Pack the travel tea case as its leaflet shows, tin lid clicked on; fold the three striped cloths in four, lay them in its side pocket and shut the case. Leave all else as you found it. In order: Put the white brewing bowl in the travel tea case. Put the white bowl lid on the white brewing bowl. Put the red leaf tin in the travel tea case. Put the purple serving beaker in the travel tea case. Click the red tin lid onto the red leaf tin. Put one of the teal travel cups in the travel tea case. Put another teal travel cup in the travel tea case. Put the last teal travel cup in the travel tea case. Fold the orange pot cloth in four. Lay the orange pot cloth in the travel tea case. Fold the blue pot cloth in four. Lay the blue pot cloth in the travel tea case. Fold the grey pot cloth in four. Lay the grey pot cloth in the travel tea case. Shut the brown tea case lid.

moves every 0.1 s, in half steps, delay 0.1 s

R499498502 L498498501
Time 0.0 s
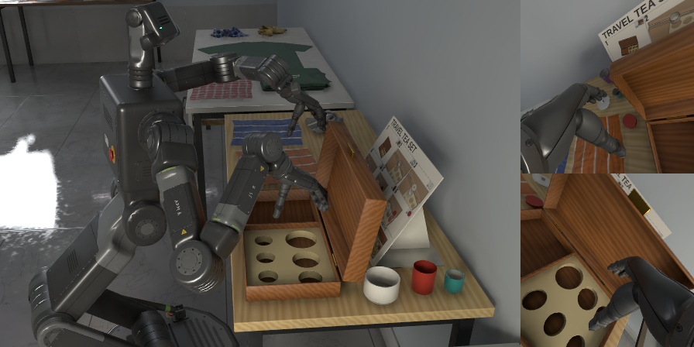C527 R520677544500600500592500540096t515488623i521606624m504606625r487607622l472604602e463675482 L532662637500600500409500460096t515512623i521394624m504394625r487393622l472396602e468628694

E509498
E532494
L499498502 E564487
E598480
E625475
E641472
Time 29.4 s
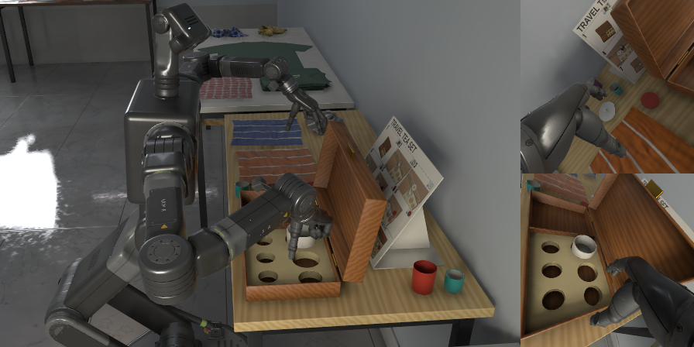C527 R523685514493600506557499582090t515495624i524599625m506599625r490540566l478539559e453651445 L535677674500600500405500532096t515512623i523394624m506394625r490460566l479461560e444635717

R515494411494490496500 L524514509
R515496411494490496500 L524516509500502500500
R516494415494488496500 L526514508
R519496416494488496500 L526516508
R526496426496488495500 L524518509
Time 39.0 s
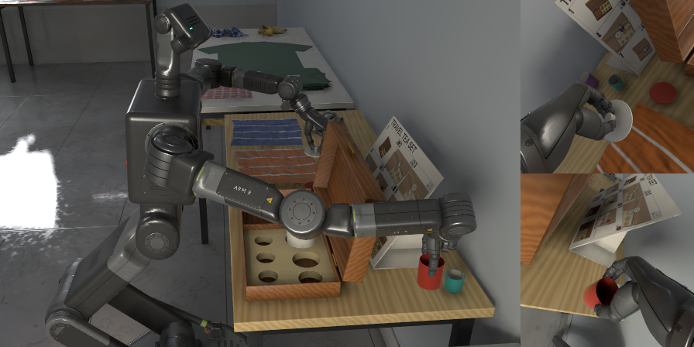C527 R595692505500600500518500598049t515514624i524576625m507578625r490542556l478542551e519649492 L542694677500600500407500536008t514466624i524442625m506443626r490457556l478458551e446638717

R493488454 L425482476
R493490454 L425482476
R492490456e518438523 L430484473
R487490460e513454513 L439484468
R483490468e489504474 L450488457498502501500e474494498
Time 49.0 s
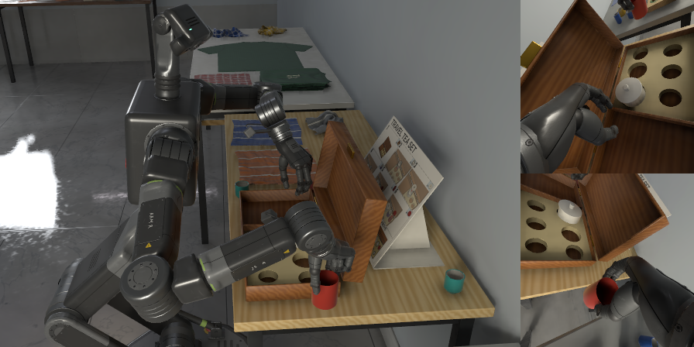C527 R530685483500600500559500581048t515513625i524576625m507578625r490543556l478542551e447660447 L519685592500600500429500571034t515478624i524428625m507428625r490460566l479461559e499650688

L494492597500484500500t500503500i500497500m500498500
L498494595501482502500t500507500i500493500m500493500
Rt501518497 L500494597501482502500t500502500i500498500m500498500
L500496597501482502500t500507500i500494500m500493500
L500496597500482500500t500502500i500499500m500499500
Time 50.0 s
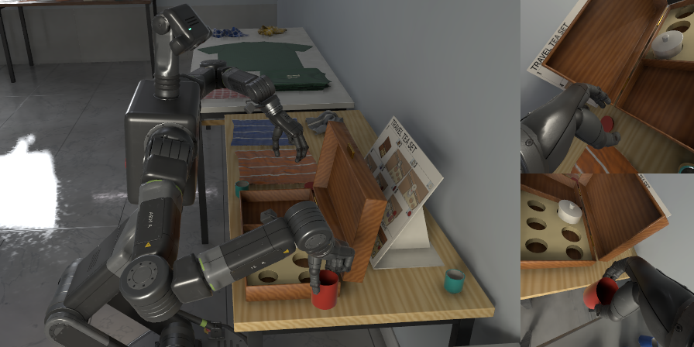C527 R530685483500600500559500581048t515514624i524576625m507578625r490543556l478542551e447660447 L518682641500600499411500546061t514491624i524415625m507415626r490460566l479461559e451639717

L502496594501482502500t501502500i500498500m500498500
L507494590500482500500t501507500i500493500m500493500
L513496584500482500500t500502500i500498500m500498500
L525498576500482500500t500507500i500493500m500493500
L536500564500484500500t500511500i500489500m500490500
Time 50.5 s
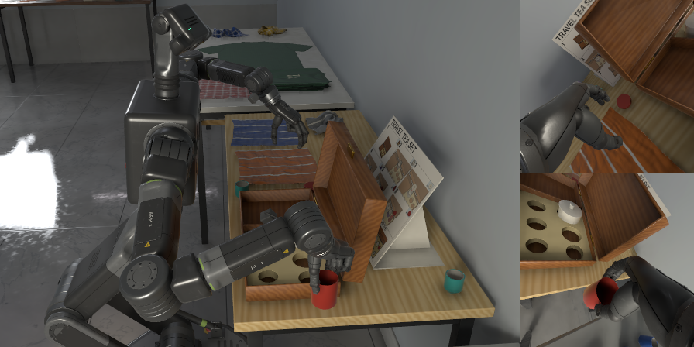C527 R530685483500600500559500581048t515514624i524576625m507578625r490543556l478542551e447660447 L521681662500600499405500532074t515497625i524409626m507409626r490460566l479461559e435633718

L550500551502488499500i500490500
L563502538502492499500t500502500i500499500m500498500
L578504525500494500500t500501500i500499500m500498500
L587504515500494500500
L592504510500494500500e583522490
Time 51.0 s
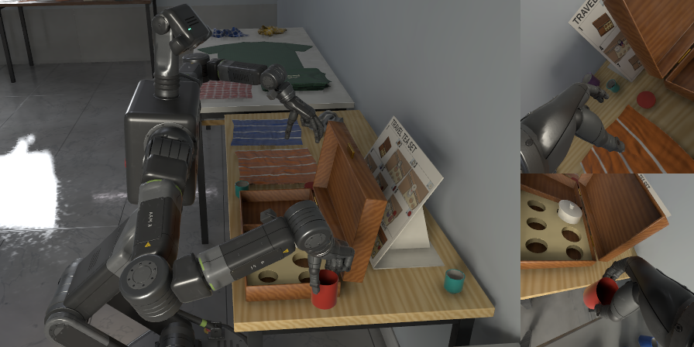C527 R530685483500600500559500581048t515514624i524576625m507578625r490543556l478542551e447660447 L537682671499600499403500524092t515507625i524399626m507400626r490460566l479461559e446637717

L595504507502494499500t500501500
L595504507502494499500
L595506507500494500500
L595504509499494498500
L595504507501494497500m499499500
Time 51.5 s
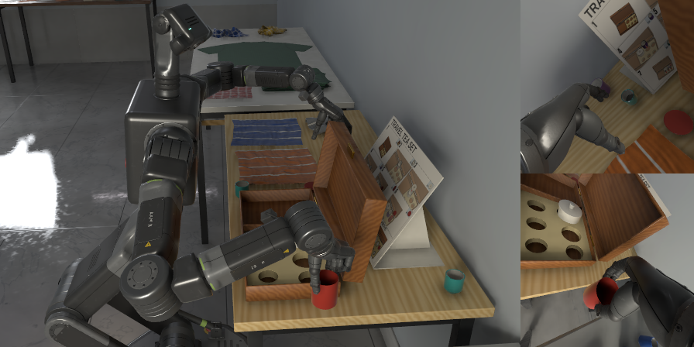C527 R530685483500600500559500581048t515514624i524576625m507578625r490543556l478542551e447660447 L561684673499600499402499519094t515508624i524399626m507399626r490460566l479461559e467642712

L595504507501494497500
L595504507502494499500e577508458
L593506507502494499500e575502454
L595504507501494497500t500501500i500499500e576500450
L593506507499494498500
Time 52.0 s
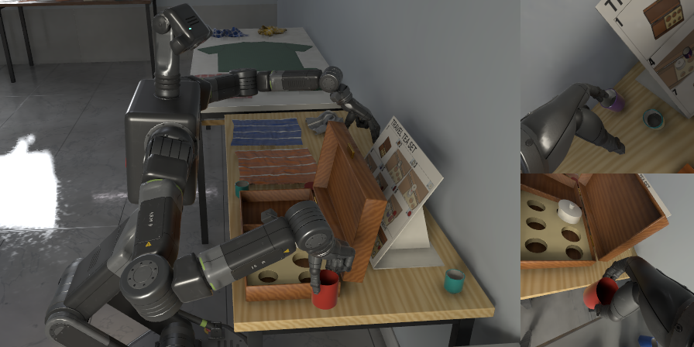C527 R531685483500600500559500581048t515514624i524576625m507578625r490543556l478542551e447660447 L585685675499600500401499514095t515508624i524398625m506398626r490460566l479461559e487644701

L589510507499494498500
L573520503
L555532501501496497500
L538536500
L523530501
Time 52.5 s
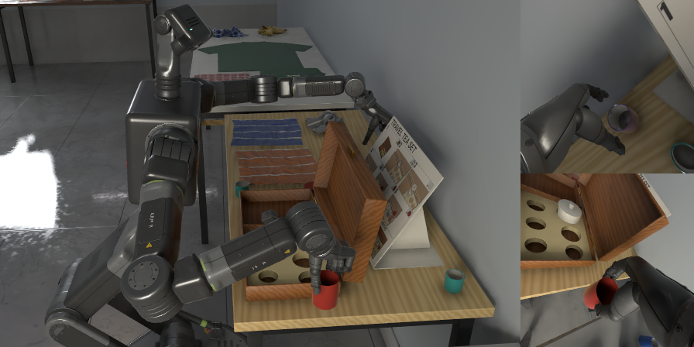C527 R531685483500600500559500581048t515514624i524576625m507578625r490543556l478542551e447660447 L602691675499600500401499511096t515509624i524398625m506398626r490460566l479461559e501646687

L511516501
hold
hold
hold
L496504501t500498501i500499500
L498510501t500493502i500502501m500502500r500500499l500500499
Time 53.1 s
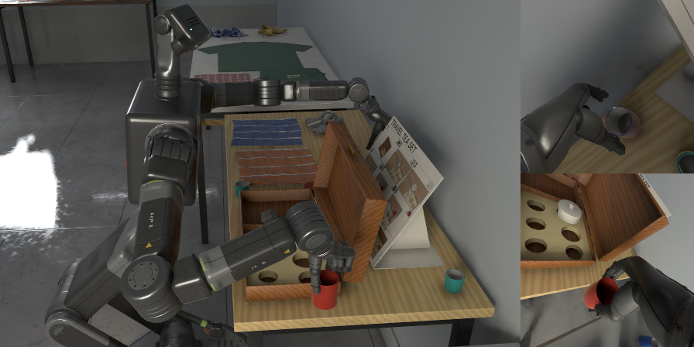C527 R531685483500600500559500581048t515514624i524576625m507578625r490543556l478542551e447660447 L603694675500600500401500511096t515509624i524397625m506398626r490460566l479461559e502647685

L499520503t500499500i500501500m500499499r500500501l500501500
Rt502518498m499490498 L499526503t500496501i500501500m500502500r500500499l500500499
L496530501t500502499r500500501l500500501
L496528501t500501500
L496526501t500495501i500503501m500503500r500500499l500500499
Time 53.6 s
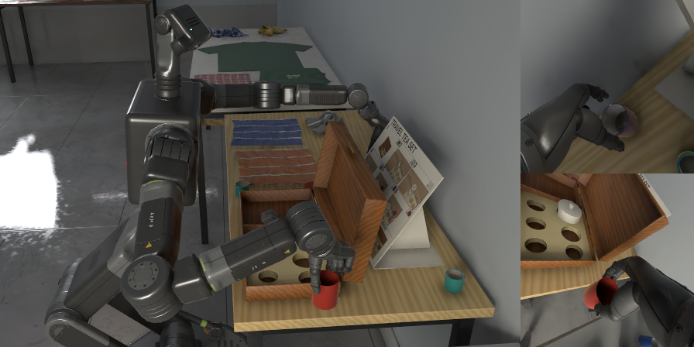C527 R531685483500600500559500581048t516513625i524576625m506577625r490543556l478542551e447660447 L603700675500600500401500511090t515505625i524399626m506400626r490460566l479461559e502650685

L496522501t500500499i500502500m500499500r500500501l501500500
L498516501t500496501m500501500r500500499l500500499
L498510501t500503499i500499499r500500501l500500501
Lt500499500i500499500
L498500501t500492501i500503501m500505500r500500498l501500499
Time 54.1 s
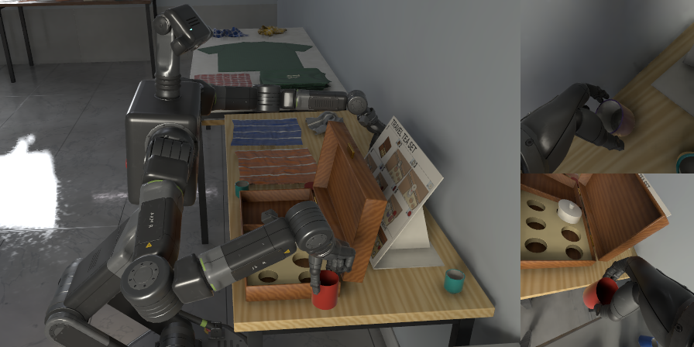C527 R531685483500600500559500581048t516513625i524576625m506577625r490543556l478542551e447660447 L603705675500600500401500511087t515503625i524401625m506401626r490460566l478461559e502652684

Rt500518497 Lt500502500i500501500m501500500r500499500l501500500
Lt500496501i500504501m500503500r500500499l500500499
Lt500505498i500499499m500498499r500500501l500500501
Lt500500499i500499500m500501500
Lt500494500i500503500m500504500r500500498l500500498
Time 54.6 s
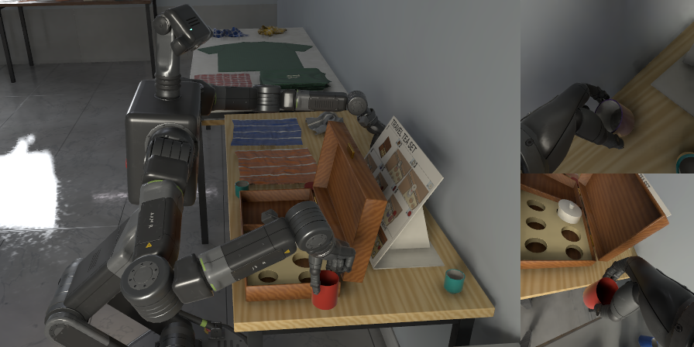C527 R531685483500600500559500581048t516513625i524576625m506577625r490543556l478542551e447660447 L603705675500600500401500511083t515501625i524403626m506404625r490460565l479461559e502652684

Lt500503499i500500499m500499500r500500501l501500500
Li500499499r500500501l500500501
Rt499518497 Lt500506499m500496500
hold
hold
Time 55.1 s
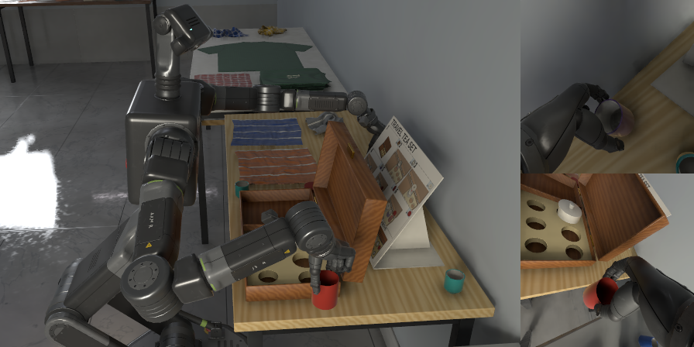C527 R531685483500600500559500581048t515513624i524576625m506578625r490543556l478542551e447660447 L603705675500600500401500511087t515504624i524402625m506402625r490460566l479461560e502652684

L496498501
Lt500494500i500507500m500505500
Lt500488500i500513500m500511500
Lt500488500i500513500m500512500
Lt500489500i500506500m500512500
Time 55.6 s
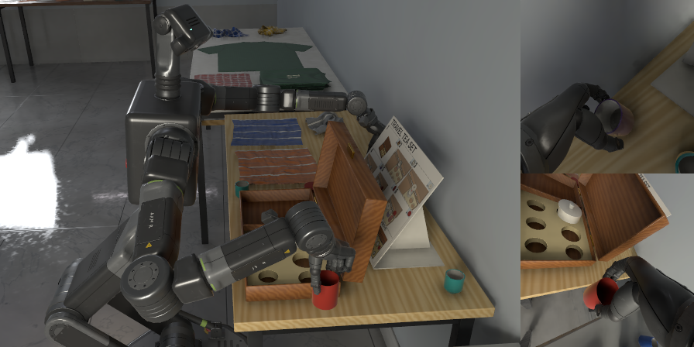C527 R531685483500600500559500581048t514513624i524576625m506578626r490543556l478542551e447660447 L603705675500600500401500511071t515496624i524411625m506409625r490460566l478461560e502652684

Lt500495500i500500501m500505500
Lt500499500i500502500m500500499
Lt500490500i499507500m500504499r500500498l501500498
Lt501480498i499512499m500509498r500500497l501500497
Lt501473496i499514499m500513498
Lr500500497l501500497
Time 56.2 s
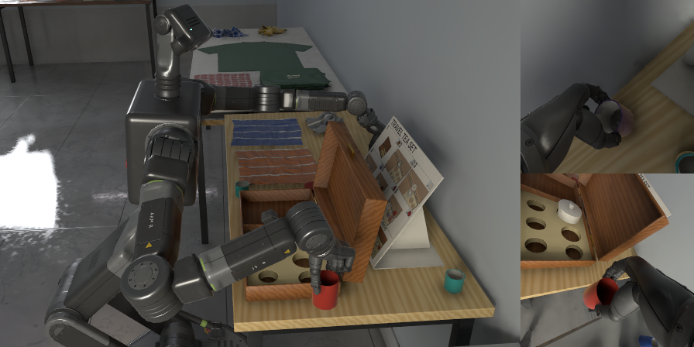C527 R531685483500600500559500581048t514513624i524576625m506578626r490543556l478542551e447660447 L603705675500600500401500511060t515490624i524415625m506416625r490460564l479461557e502652684

Lt502473496i499516499m500514498r500500497
L498496501l501500498
Lr500500497l500500498
hold
Lr500500497l500500498
hold
Li498515499r500499498l500499498
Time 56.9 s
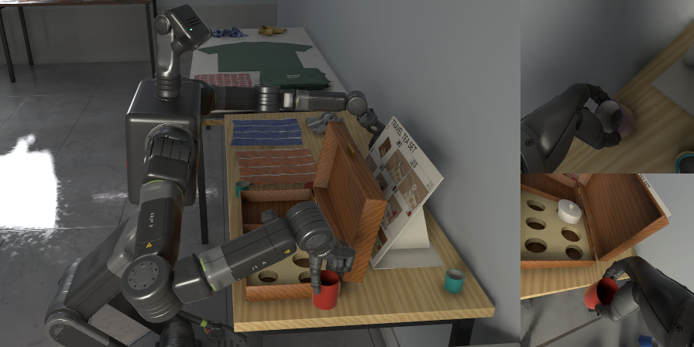C527 R531685483500600500559500581048t514513624i524576625m506578626r490543556l478542551e447660447 L603705675500600500401500511059t515491624i524416626m506416625r490460558l479461553e502652684

L498494501
L498482501
L498464501r499499499l500499499
L496442501e499470511
L492430503
L480432502500502500500r500499499l500499499
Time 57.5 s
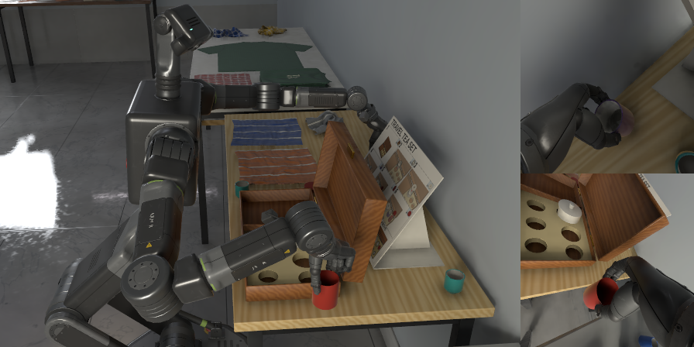C527 R531685483500600500559500581048t514513624i524576625m506578626r490543556l478542551e447660447 L603697675500600500401500511060t515491624i524416626m506416625r490459557l478459551e501648686

L464446499
L443464500500504500500
L430478500500504500500
L420488501500504500500
L417490498498504501500
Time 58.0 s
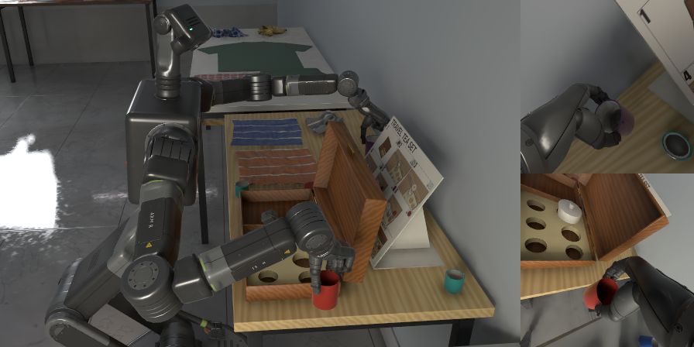C527 R531685483500600500559500581048t514513624i524576625m506578626r490543556l478542551e447660447 L591687675500600501401500513060t515491624i524416626m506416625r490458556l478458551e490646698

L417490498498506501500e434490549
L417490498499506503500
L417490498499506503500
L417492498
L417492498500504500500
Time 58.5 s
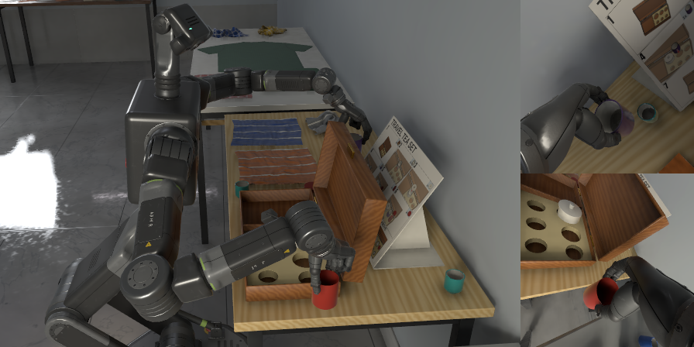C527 R531685483500600500559500581048t514513624i524576625m506578626r490543556l478542551e447660447 L571686674500600500402500518060t515491624i524416626m506416625r490458556l478458550e473644709

L418492500500506500500
L420490499
L420490499498506501500
L419492497
L419490497501506502500
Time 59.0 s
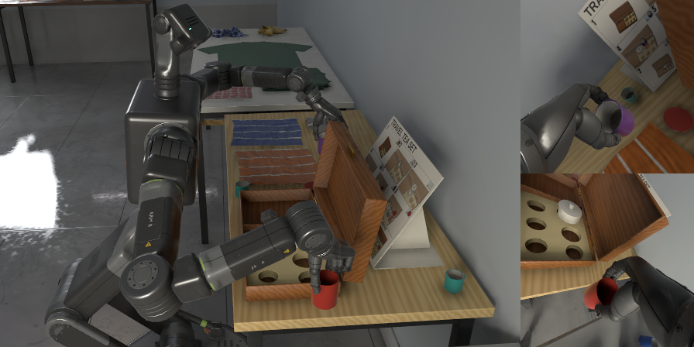C527 R530685483500600500559500581048t514513624i524576625m506578626r490543556l478542551e447660447 L550684673500600500402500522060t515491624i524416626m506416625r490458556l478458550e455640716

L419490497
L421490497500506500500
Rm501490497 L421492497
L423492496498504501500
L429492490499504503500
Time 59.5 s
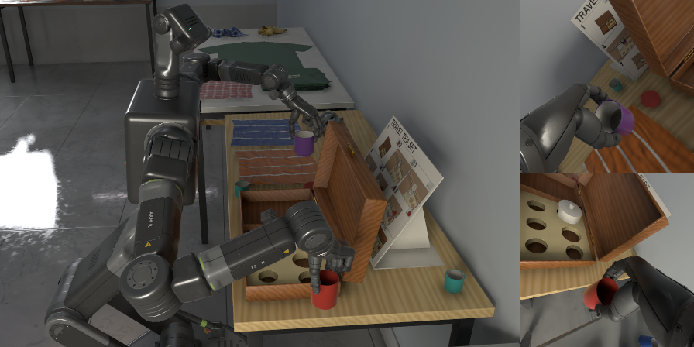C527 R530685483500600500559500581048t514513624i524576625m506578625r490543556l478542551e447660447 L530682673501600500403501525060t515491624i524416626m506416625r490458556l478458550e437633718

L439492480501506502500
L453494467501508502500
L465496457498510501500
L477498444498510501500
L487498435500510500500
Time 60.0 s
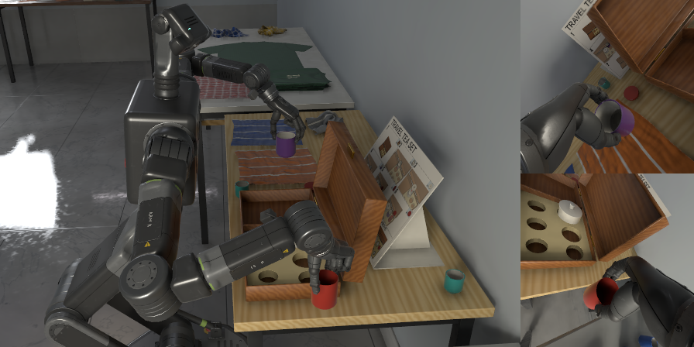C527 R530685483500600500559500581048t514513624i524576625m506577625r490543556l478542551e447660447 L517681665500600500405500531060t515491624i524416626m506416625r490458556l478458550e430630717

Rt502518498 L494498424501512502500
L499496420501512502500
L503496419498512501500
L503496419498512501500
L503498421500512500500e589524488
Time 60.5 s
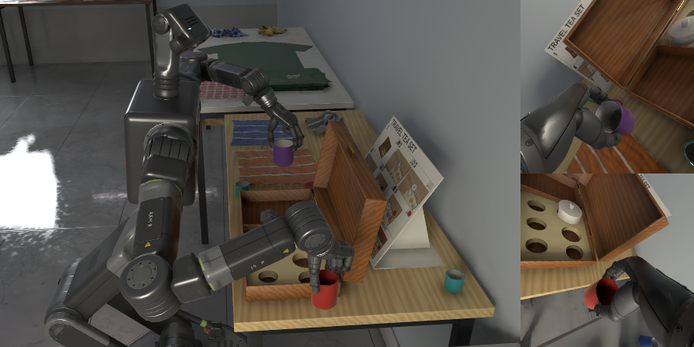C527 R530685483500600500559500581048t515513625i524576625m506577625r490543556l478542551e447660447 L516680646500600500409500540060t515491624i524416626m506416625r490458556l478458550e446637717

L503498425500512500500
L505498452
L502500480
hold
hold
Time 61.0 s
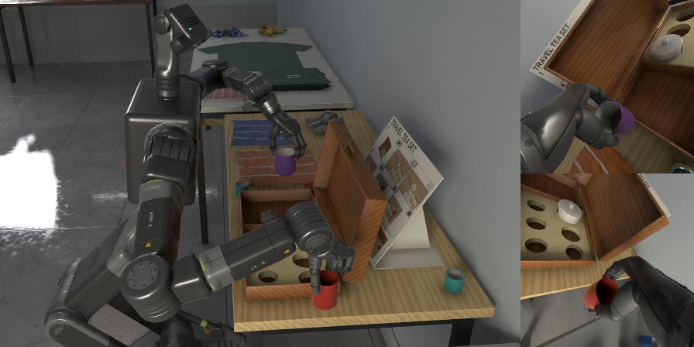C527 R530685483500600500559500581048t515513625i524576625m506577625r490543556l478542551e447660447 L516680633499600500411500546060t515491624i524416626m506416625r490458556l478458550e459640715

hold
L501498502
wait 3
L503498501
hold
L503500501
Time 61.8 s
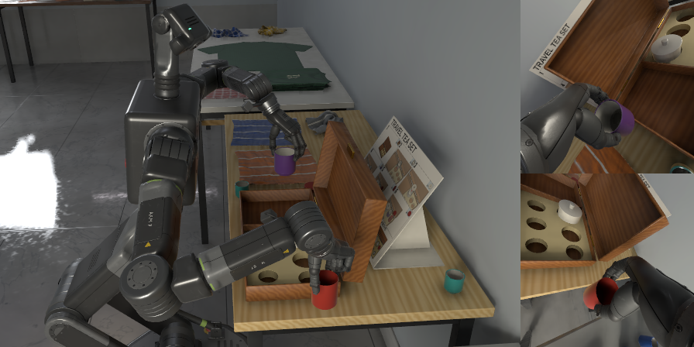C527 R530685483500600500559500581048t515513625i524576625m506577625r490543556l478542551e447660447 L516680633500600500411500546060t515491624i524416626m506416625r490458556l478458550e459640715

hold
hold
hold
Rt500518497 L504498486500506500500
L507498470500512500500
L513500449500520500500
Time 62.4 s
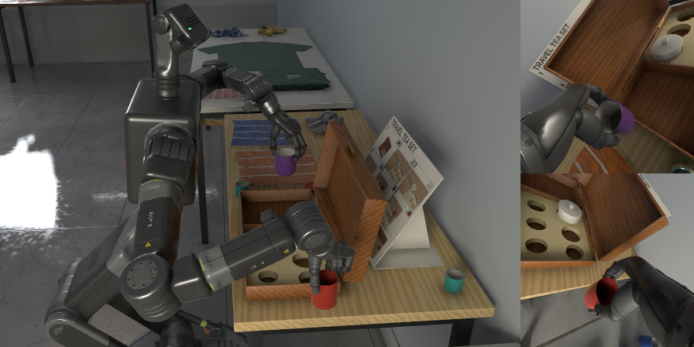C527 R530685483500600500559500581048t515513624i524576625m506577625r490543556l478542551e447660447 L517680632500600500412500548060t515491624i524416626m506416625r490458556l478458550e462641714

L517500436500524500500
L518500427500526500500
L519500424499526498500
L515500425499524498500e577510453
L512498427499520498500
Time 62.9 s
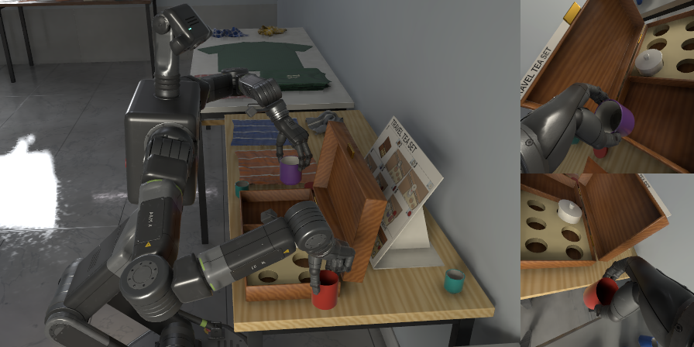C527 R530685483500600500559500581048t515513624i524576625m506577625r490543556l478542551e447660447 L521681615500600500424500565060t515491624i524416626m506416625r490458556l478458550e482646704

L507498426500514500500
L505498427500508500500
L503498425500504500500
L501498426500504500500
L501498426498504501500
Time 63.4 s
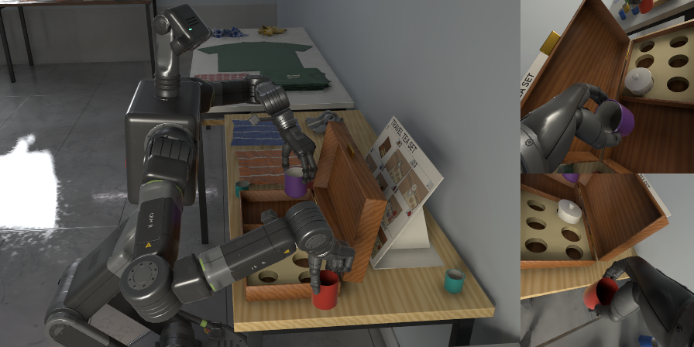C527 R530685483500600500559500581048t515513624i524576625m506577625r490543556l478542551e447660447 L523681596500600501431499572060t515491624i524416626m506416625r490458556l478458550e499648689

L501498426497504499500
L501498426499504498500
L500496424499504498500e545496426
L503496425500504500500
L501498426500504500500
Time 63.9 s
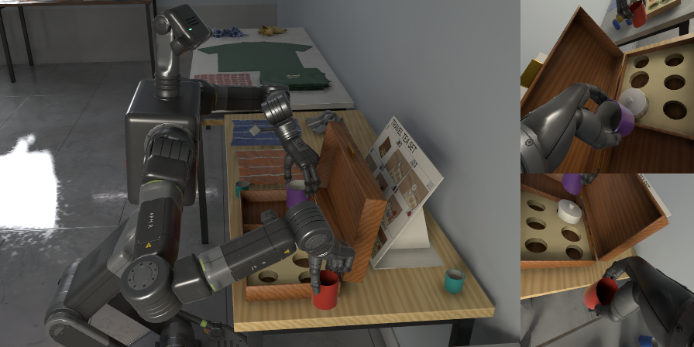C527 R531685483500600500559500581048t515513624i524576625m506577625r490543556l478542551e447660447 L524681577500600500433500575060t515491624i524416626m506416625r490458556l478458550e511649671

L501498426500504500500
L501496426497504499500
L501496426497504499500
L501498426500504500500
L502502428500504500500
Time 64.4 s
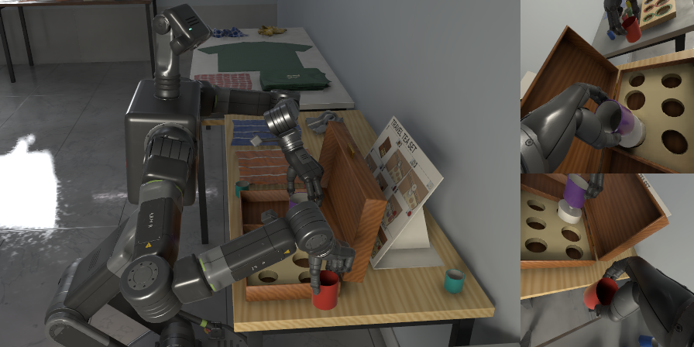C527 R531685483500600500559500581048t515513624i524576625m506577625r490543556l478542551e447660447 L524681557500600500436500577060t515491624i524416626m506416625r490458556l478458550e517649652

L502508430500504500500
L506524441e505508446
L508540453e501516458
L508552474497500499500e497526478
L503552489
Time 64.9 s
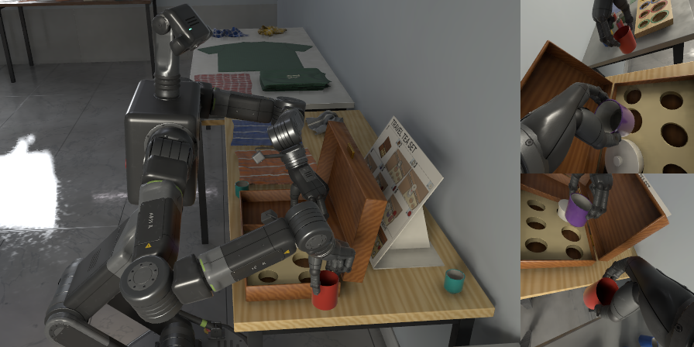C527 R531685483500600500559500581048t515513624i524576625m506577625r490543556l478542551e447660447 L526687542499600501438499578060t515491624i524416626m506416625r490458556l478458550e518652639

L502542499
L500528500
L499514503
hold
hold
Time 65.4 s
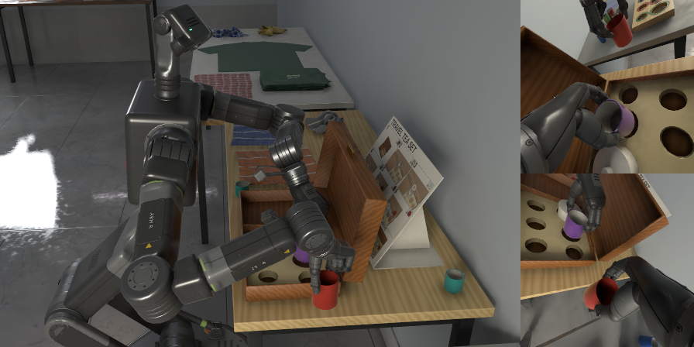C527 R531685483500600500559500581048t515513624i524576625m506577625r490543556l478542551e447660447 L526696541500600500438500578060t515491624i524416626m506416625r490458556l478458550e517656640

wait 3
L498496501
hold
hold
L499498503
L499502503
L499504503
L499506504
L499506504
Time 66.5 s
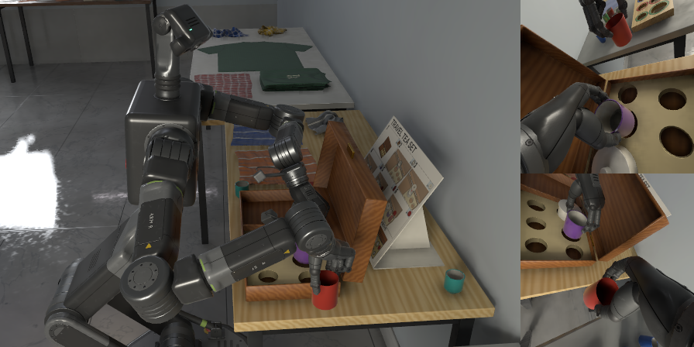C527 R531685483500600500559500581048t515513624i524576625m506577625r490543556l478542551e447660447 L526697541500600500438500578060t515491624i524416626m506416625r490458556l478458550e517657640

L499508503
L498506501
L498506501
L499506503
L499506503
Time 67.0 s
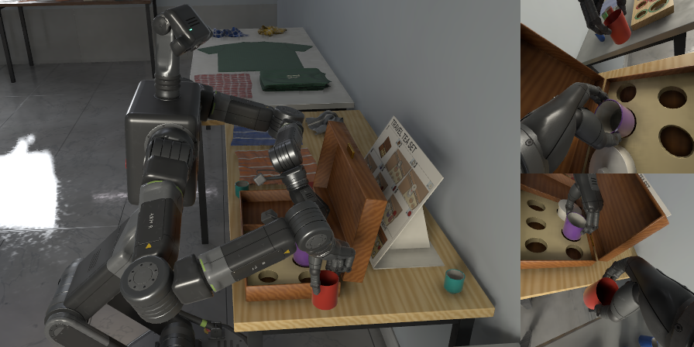C527 R531685483500600500559500581048t515513624i524576625m506577625r490543556l478542551e447660447 L526699541500600500438500578060t515491624i524416626m506416625r490458556l478458550e516658640

L499506503
L499506503
L499506503
L501506502
L500506500
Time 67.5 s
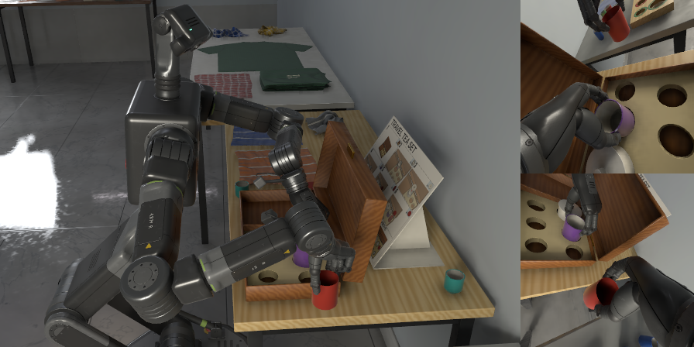C527 R531685483500600500559500581048t515513624i524576625m506577625r490543556l478542551e447660447 L526701541500600500438500578060t515491624i524416626m506416625r490458556l478458550e516659640

L498508501
L498506501
L499506503
L499506503
L499506503
